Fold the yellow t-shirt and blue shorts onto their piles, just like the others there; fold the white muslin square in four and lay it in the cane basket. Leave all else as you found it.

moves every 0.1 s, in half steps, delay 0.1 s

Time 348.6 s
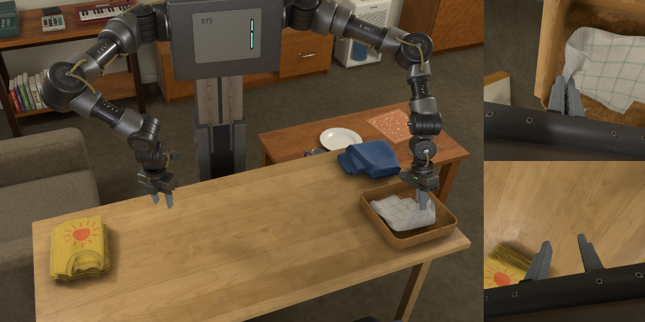C541 R438768516505600507590498457040e385662515 L649790532512593466469536588003e636679599

L482514526504500501500
L482516524504500503500
L480520523504500503500
L480522523506500501500
L482524524506500501500
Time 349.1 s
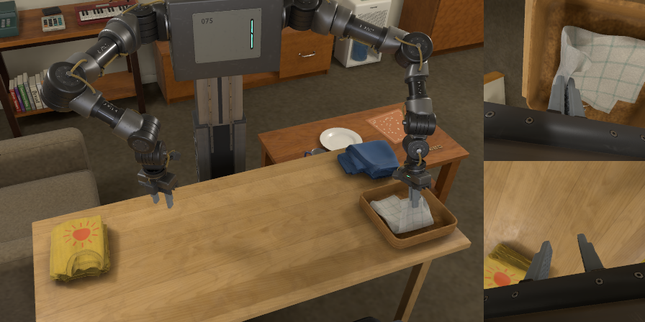C541 R438768516505600507590498457040e385662515 L645794538511595469468532589003e636680601

L483524522
L481524521504500503500
L481522521506500503500
L481520519
L481522518504500501500
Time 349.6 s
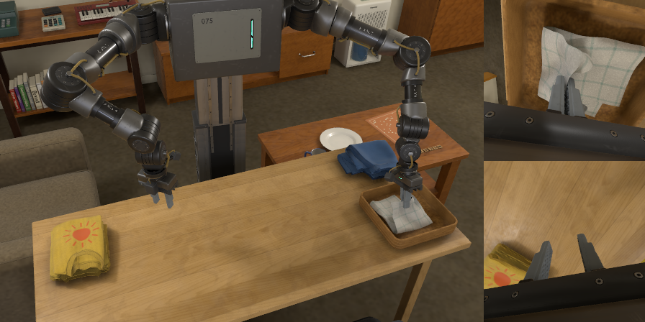C541 R438768516505600507590498457040e385662515 L640800544510596474468528590003e635683601

L480520515506500501500
L480518513506500503500
L480518511504498503500
L480518509504498503500
L480516509504500501500
